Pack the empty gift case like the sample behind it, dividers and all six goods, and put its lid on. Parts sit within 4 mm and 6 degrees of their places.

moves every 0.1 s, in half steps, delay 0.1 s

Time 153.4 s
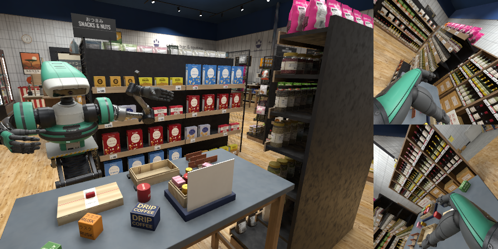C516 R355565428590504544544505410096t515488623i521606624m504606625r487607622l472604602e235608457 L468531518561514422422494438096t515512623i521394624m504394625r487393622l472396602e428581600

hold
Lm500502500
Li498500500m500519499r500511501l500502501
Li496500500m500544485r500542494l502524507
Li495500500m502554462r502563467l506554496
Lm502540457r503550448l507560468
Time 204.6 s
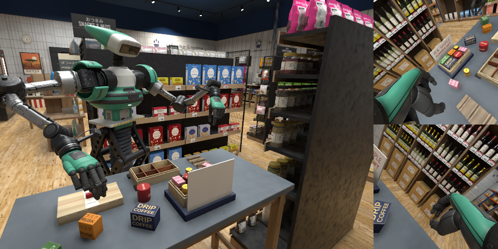C516 R438585365527594479574466442012t515534624i524560625m507560625r490540566l479539560e337520425 L534570496495600501494499600032t515486625i515421626m506457574r490460566l479460560e490554581

L479570439498560467500
L479570439494560466500
L479572441490560467500
L479576441488560469500
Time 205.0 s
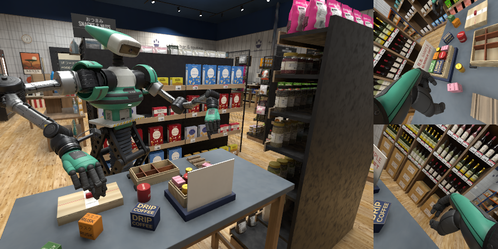C516 R438586365527594479574466442012t515534624i524560625m507560625r490540566l479539560e337520425 L530585483518598493536500593032t515486625i515421626m506457574r490460566l479460560e487556574

L482582448487554475500
L486592458488544479500
L491590474491530486500
L496572489
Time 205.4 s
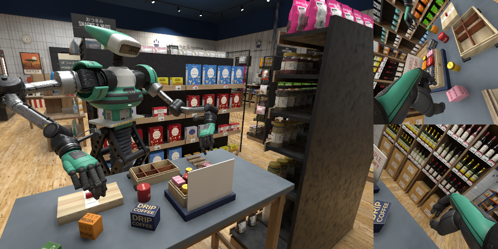C516 R438586365527594479574466442012t515534624i524560625m507560625r490540566l479539560e337520425 L528604475526594480560500580032t515486625i515421626m506457574r490460566l479460560e484559569

L498544498
L500520502
hold
L500498502500500500500
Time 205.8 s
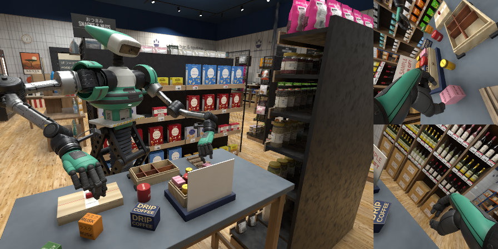C516 R438585365527594479574466442012t515534624i524560625m507560625r490540566l479539560e337520425 L528608475527594480561500580032t515486625i515421626m506457574r490460566l479460560e482560568

L500498500
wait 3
L504510503
L505522505
L505530505
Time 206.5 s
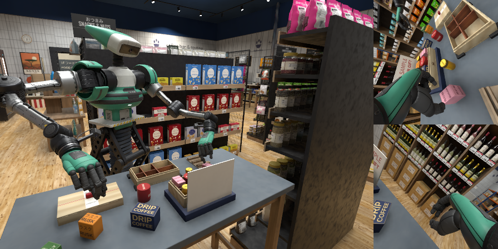C516 R438585365527594479574466442012t515534624i524560625m507560625r490540566l479539560e337520425 L528609475526594480561500580032t515486625i515421626m506457574r490460566l479460560e482561568

L501530504
L500528502
L500524500
hold
